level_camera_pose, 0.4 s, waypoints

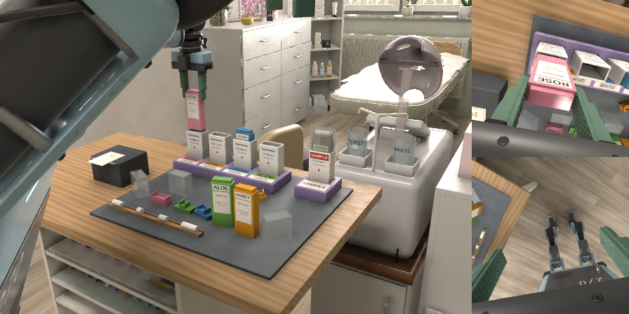R 55 28 528, 0 100 0, 17 0 -99, 110. L -129 307 1266, 0 100 0, 83 0 -55, 50. Base. Camera 534, -1 37 93, 100 4 0
R514507382500600500517500401110 L468577566500600500583500445050 B500500500

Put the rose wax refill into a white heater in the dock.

L468588566499600500583501445047
